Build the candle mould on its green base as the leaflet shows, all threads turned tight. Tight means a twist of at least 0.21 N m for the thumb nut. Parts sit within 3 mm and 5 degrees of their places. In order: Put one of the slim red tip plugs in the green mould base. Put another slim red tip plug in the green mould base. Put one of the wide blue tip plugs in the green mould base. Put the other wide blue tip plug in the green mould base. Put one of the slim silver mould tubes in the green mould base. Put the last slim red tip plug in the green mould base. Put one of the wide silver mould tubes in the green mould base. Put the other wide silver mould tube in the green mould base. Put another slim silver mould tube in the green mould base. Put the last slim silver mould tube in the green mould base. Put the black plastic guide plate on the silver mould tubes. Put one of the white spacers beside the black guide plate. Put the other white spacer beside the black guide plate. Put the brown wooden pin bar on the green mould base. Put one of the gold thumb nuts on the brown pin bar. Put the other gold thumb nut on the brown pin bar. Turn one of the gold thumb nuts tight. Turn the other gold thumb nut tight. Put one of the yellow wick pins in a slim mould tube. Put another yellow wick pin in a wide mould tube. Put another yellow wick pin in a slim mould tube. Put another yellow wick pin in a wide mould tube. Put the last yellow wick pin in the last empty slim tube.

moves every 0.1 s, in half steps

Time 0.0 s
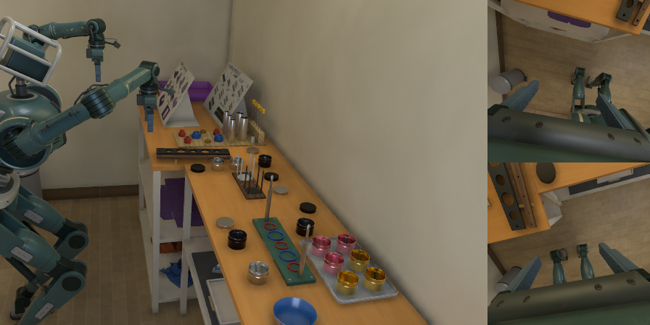C525 R424655654500600500529500404110e400613585 L355633729500600499529499404110e284598744

hold
R500496500 L500496500
R500488500e500488500 L500488500e500488500
R500476500e500474500 L500478500e500476500
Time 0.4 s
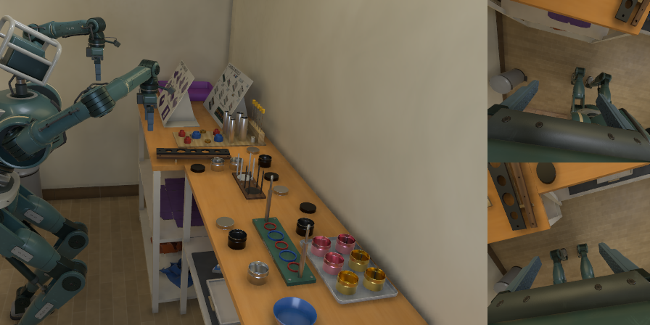C525 R425653654499600500529500404110e400612585 L355631729500600499529499404110e284597744

R500466500e500464500 L500466500e500464500
R500458500e500460500 L500458500e500460500
R500450500e499456503 L500448500e501456497
R500450500e499458503 L500450500e501456497
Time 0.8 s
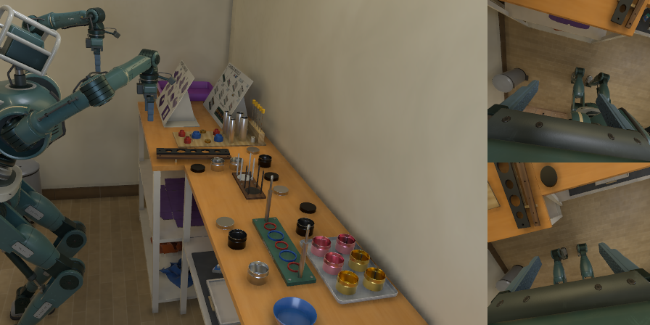C525 R425643654500600500529500404110e399603585 L355620729501600500529499404110e284589744

R500456500e500460500 L500458500e500458500
R500462500e500460500 L500462500e500460500
R500464500e500460500 L500464500e500462500
R500462500e500460500 L500462500e500462500
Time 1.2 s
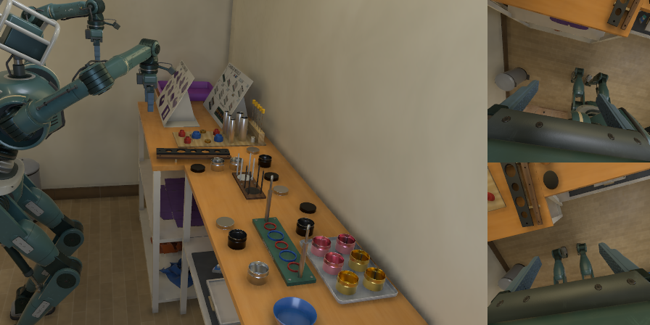C525 R425634654499600500529500404110e399594585 L355612729500600500529499404110e284579744

R500462500e500462500 L500462500e501462502
R500460500e500462500 L500460500e500462500
R500464500e500462500 L500464500e500462500
R500464500e500462500 L500464500e500462500
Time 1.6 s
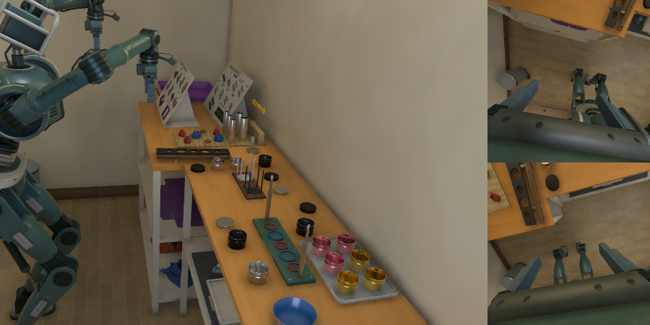C525 R424625654499600500529500404110e399586585 L355603729500600499529499404110e285571744

R500462500e500462500 L500462500e500462500
R500462500e500462500 L500462500e500462500
R500462500e500462500 L500462500e500462500
R500462500e500462500 L500462500e500460500
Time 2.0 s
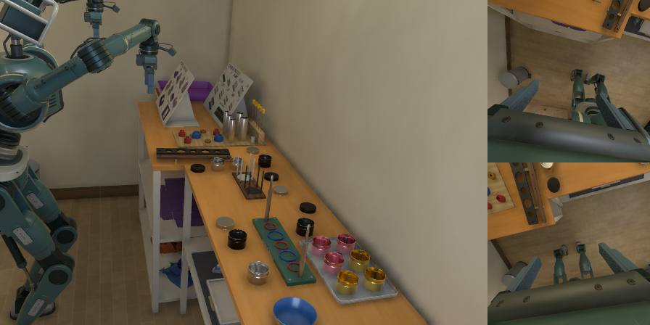C525 R424617654500600500529500404110e399577585 L355594729500600499529499404110e284562744

R500462500e500462500 L500462500e500460500
R500464500e502462499 L500464500e501462502
R500472500e503464497 L500472500e499464504
R500484500e503476497 L500484500e499476503
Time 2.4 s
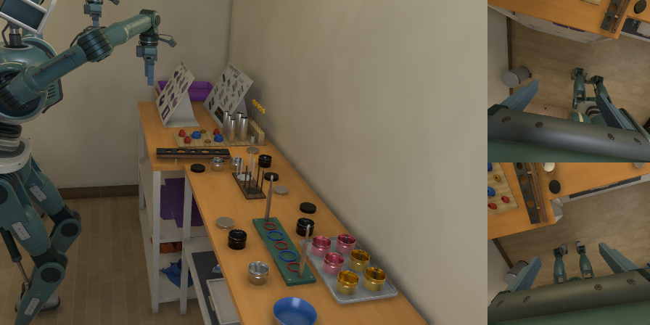C525 R424610654500600500529500404110e400569585 L355587729500600499529499404110e284554744

Re502492499
hold
hold
hold
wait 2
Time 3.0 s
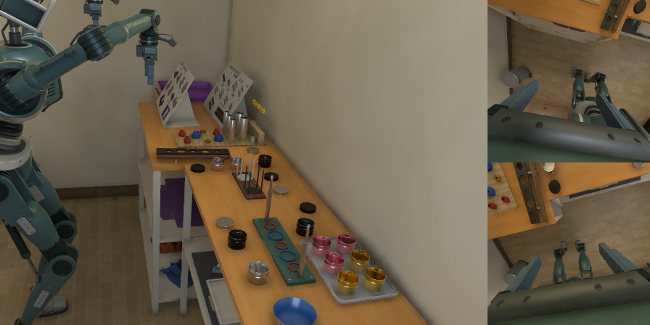C525 R424610654499600500529500404110e400568585 L355587729500600499529499404110e284553744

L503500501497496497500
L504500501489488493500
L507500502484480490500
L511500503479474488500e483518512
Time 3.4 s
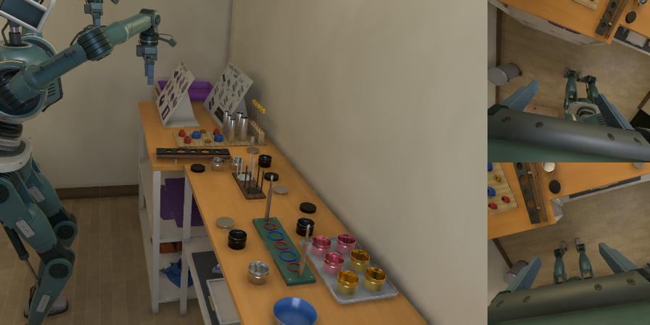C525 R424609654500600500529500404110e400568585 L357587729507599491539489408110e283555746

L516500503470468485500e478524516
R500498500 L520498504463462483500e475530521
L523494507456456483500e474536523
L528490510448450483500e475544527
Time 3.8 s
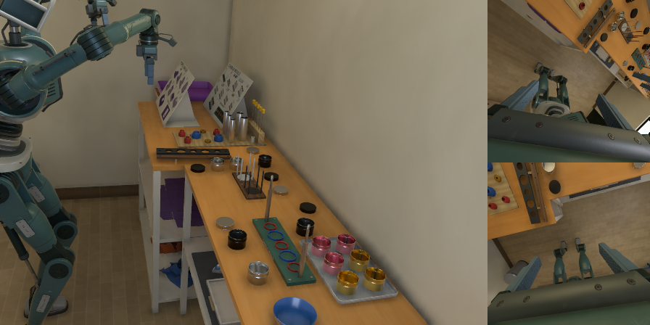C525 R424609654500600500529500404110e400567585 L361586731526590466561457433110e277561750

L534486514441448486500e476552529
L540480518433444488500
L545474523424442492500
L548470531413444497500
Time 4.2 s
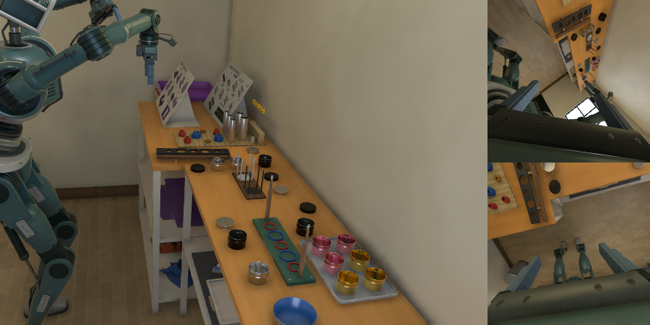C525 R424609654499600500529500404110e400568585 L370581735553560441573432496110e272574757

L553468539404446502500
L557470546396450509500e502576533
L562474553389456515500e513582534
L568482560383464522500e525582532
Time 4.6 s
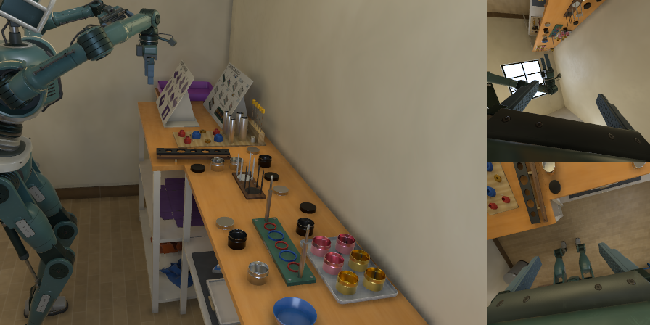C525 R424609654500600500529500404110e400567585 L383575747574511434566467568110e273592765

L578492563378472527500e535580529
L587506560376480532500e549570526
L595522553373488537500
L604540541373496544500e567560518
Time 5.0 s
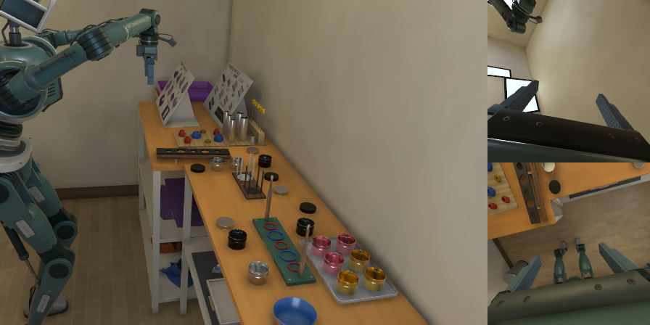C525 R424609654500600500529500404110e400568585 L403578760584475452553556564110e283608771

L614556526375502548500e576558515
L619566503383504549500e581538509
L620576480389506551500e585524503
L617586459394508556500
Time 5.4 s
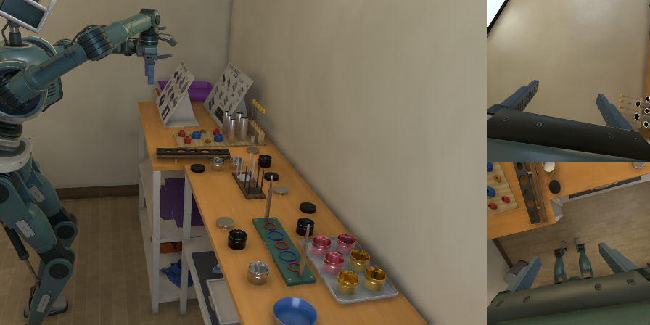C525 R425609654500600500529500404110e400568585 L430594759593475472522597488110e302617773

L609596441403506557500
L600598425410502559500
L585600419421500560500
L569598416431496560500e578476481
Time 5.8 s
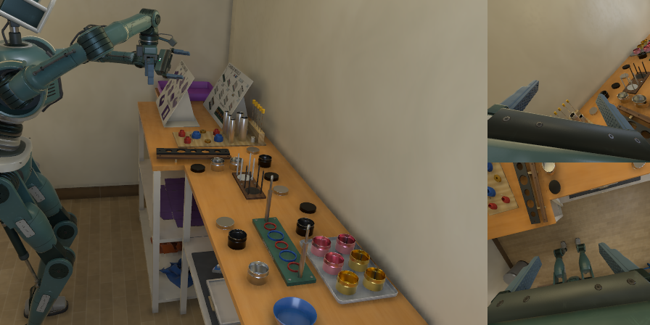C525 R425609654500600500529500404110e400567585 L451616742598502479483568429110e322618770

L551596418442490559500e575468477
L537590427450484554500e568466476
R500500500e498502501 L524582439460480551500e561464474
Re497498499 L513572449467478547500e554460472
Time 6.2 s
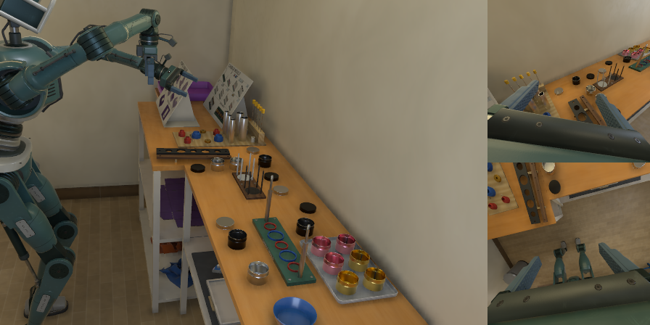C525 R425609654499600500529500404110e400568585 L459635727593534484474529408110e337611765

L502564461475476540500e548460472
L498556473482476535500e541460472
L495548485487476530500e534466474
L491538492492476526500e528470476
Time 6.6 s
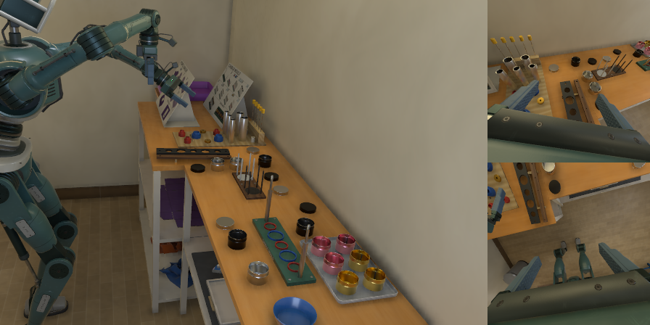C525 R425609654499600500529500404110e400567585 L458647721583555494487510401110e347603759

L491530497494478521500e524470477
L492522501496482514500e519476481
L494514502497486511500e511484488
L494508502498490507500e508488491
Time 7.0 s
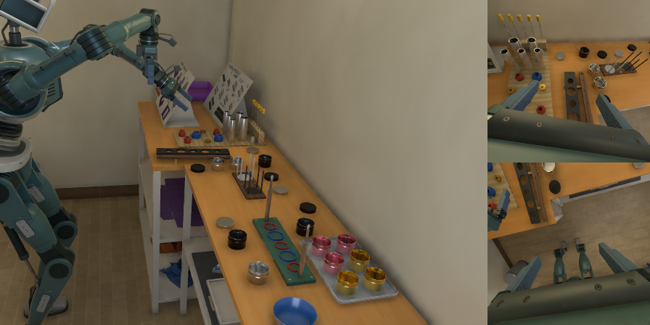C525 R424609654500600500529500404110e400567585 L457651721577564503499506400110e351597755

L496506501499494504500e504492494
hold
hold
R513520513502496493460 L502500499500500506460
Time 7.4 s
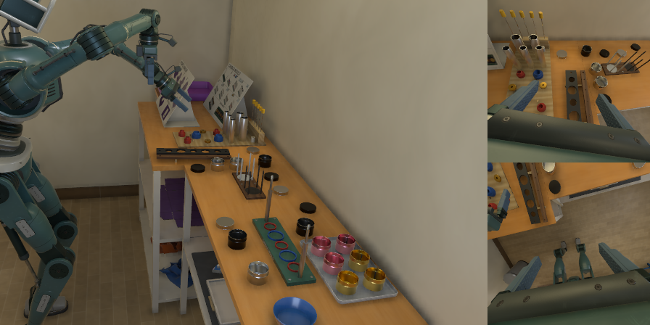C525 R425610655500600501529500404110e400567585 L456652721576565504501506400109e351596754

R528542527506492487460 L504500499498500513460
R538560538509490482460 L504502499496498520460
R545570546510490478460 L504504499496496527460
R548572550511488475460 L505502496497498528460
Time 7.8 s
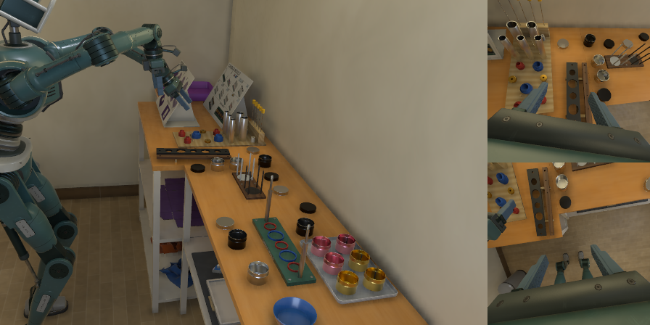C525 R434624664514599507536502407077e403572588 L457652721563577503501503400073e355594750

R550572549511486475460 L503500497496498527460
R548574550511486475460 L501500497495498523460
R549574551510488473464 L501502497496498518468
R548572550511488475500e511532526
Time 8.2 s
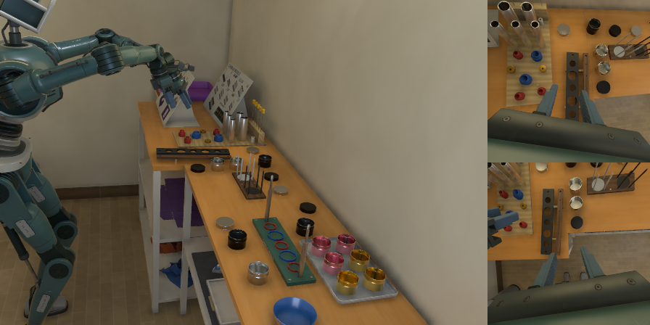C525 R444640675531593517546501411041e406580593 L458653720550586501502500400037e360595745

R545570548511488475500e509532527
R539560542510488478500e508532525 L500498500500500500500
R530546532508492485500
R516524518506496492500
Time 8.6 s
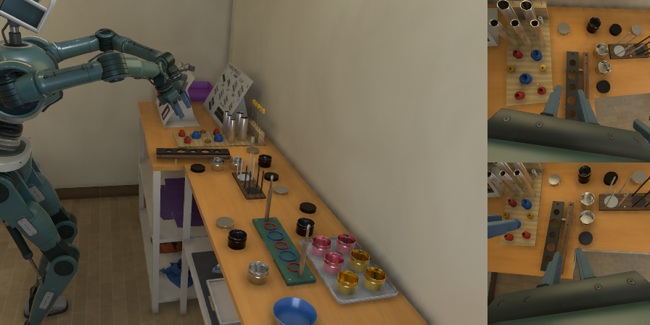C525 R452652683542587526552500415027e408587599 L458653720550586501502500400028e360595745

hold
hold
hold
hold
B503499505
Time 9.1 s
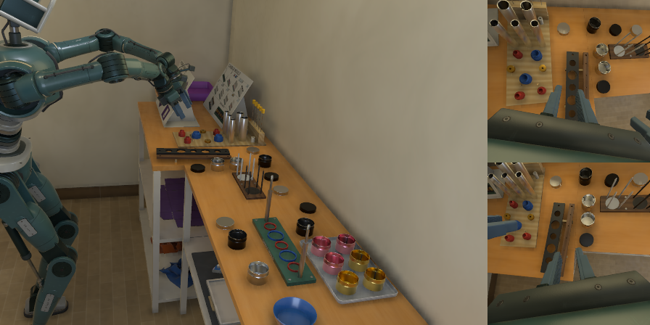C525 R452652684542587526552500415027e408588599 L458653720550586501502500400028e360595745

B509495517
B516492530
B518492533
B512494522
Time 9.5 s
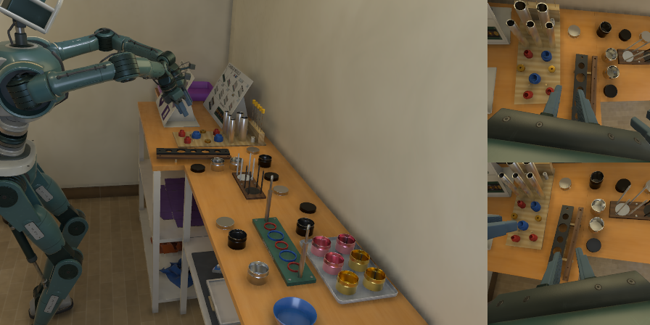C525 R455652693540587530559500419027e417588606 L458653730550586505510500400028e358595748

B507496512
B508495517
B514492528
B517490532
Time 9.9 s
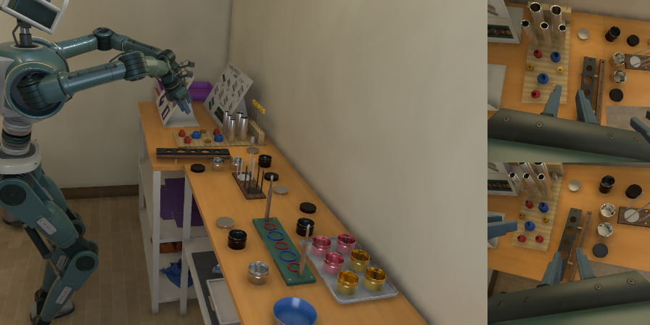C525 R456652701539587532563500423027e424588611 L456652738550586508516500401028e356595749

B512493522
B506496513
B508494517
B514490528
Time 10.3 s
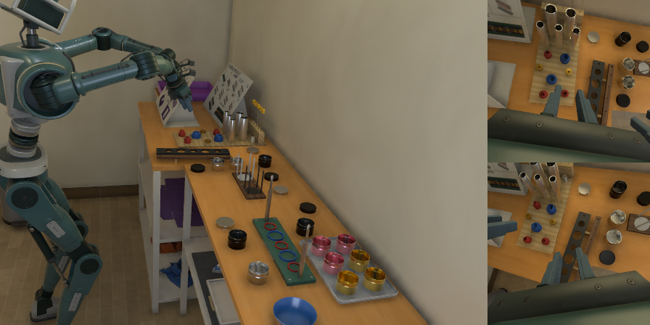C525 R456652709537587534568500427027e431588617 L455652746549586511522500402028e355595751

R505504503500500500500 B516489532
B511492522
B506495512
B507494517
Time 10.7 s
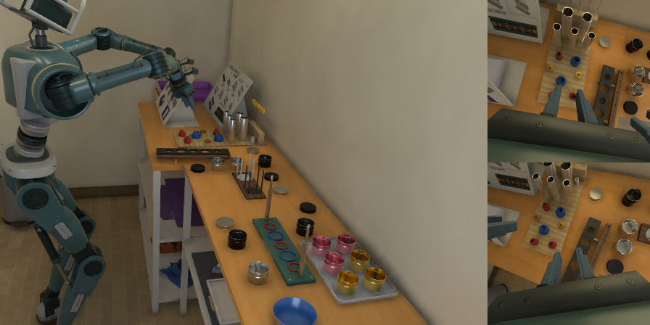C525 R458652718534587537573500432027e438588624 L453653754548586514529500404028e353595752

B512490529
B515488533
B510491521
B506494512
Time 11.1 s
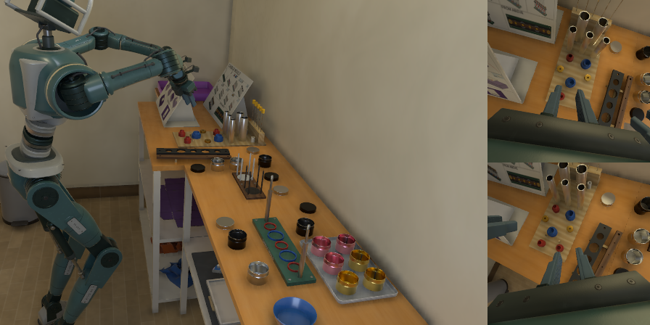C525 R458653727531587539578500438027e445588632 L450653763547587518536500407028e350595753

B507493517
B511488529
B513486533
B510490522
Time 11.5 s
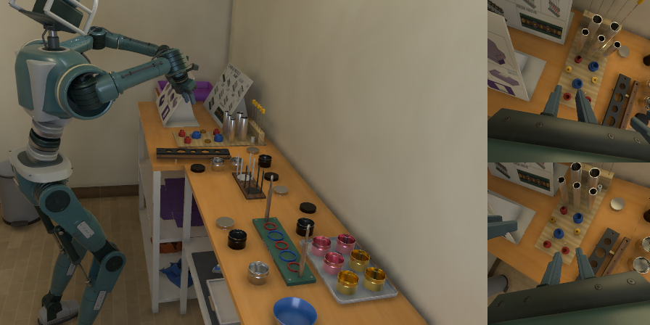C525 R456652735528587542583500444027e451588639 L446653770545586522543500410028e347595752

B505495512
R497498499 B506493517
B510487530
B512485533
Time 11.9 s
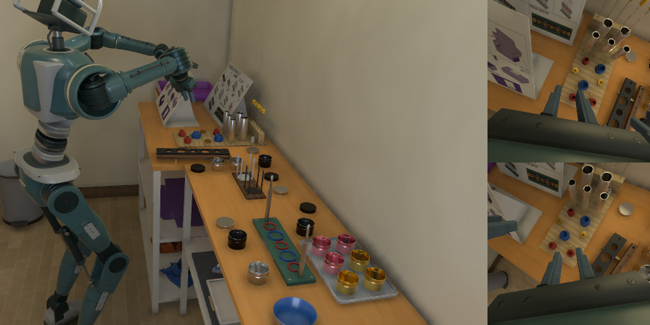C525 R454652741525586543586500449027e455588645 L442652776544586525549500413028e344595752

B509489522
hold
hold
hold
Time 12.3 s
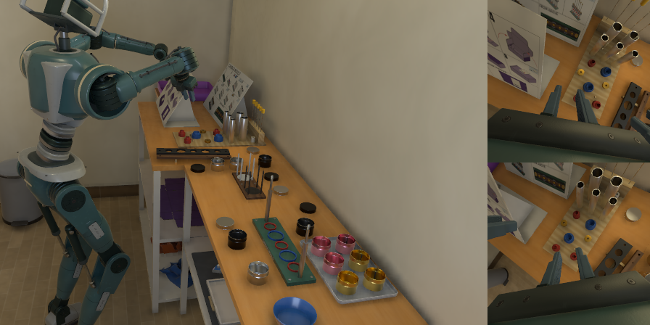C525 R454652744523587544588500453027e458588649 L440652779543586526552500415028e343595751

hold
hold
hold
hold
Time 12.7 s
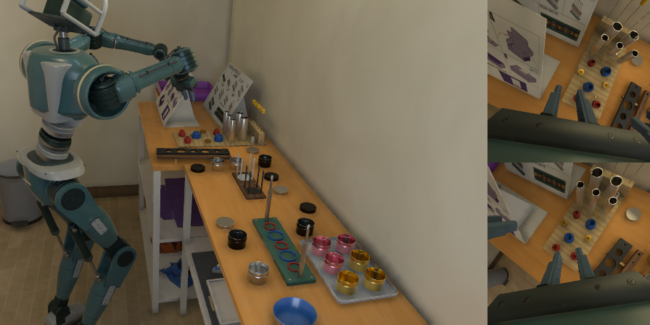C525 R454652744523587544588500453027e458588649 L440653779543586526552500415028e343595751

R500522500
R500548500
R497570499
R497582499
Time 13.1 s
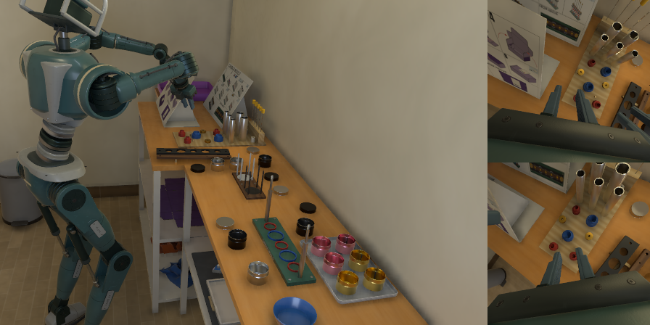C525 R454664744524587544588500453027e459592650 L440653779543586526552500415028e343595751

R497588499
R498590501
R498590501
R497584499
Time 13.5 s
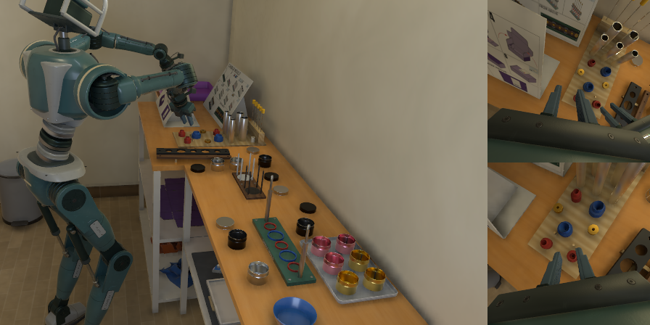C525 R453684744524587544588500453027e458603654 L440653779543586526552500415028e343595751

R497570499
R499554498
R499530498
hold
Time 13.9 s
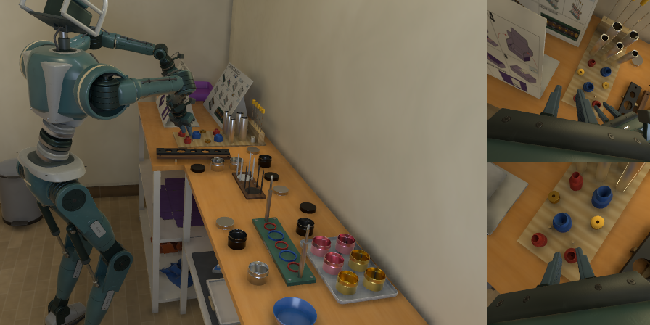C525 R453694744524586544588500452027e457611656 L440653779543586526552500415028e343595751

hold
R502522499
R504542499497500499500
R501532497
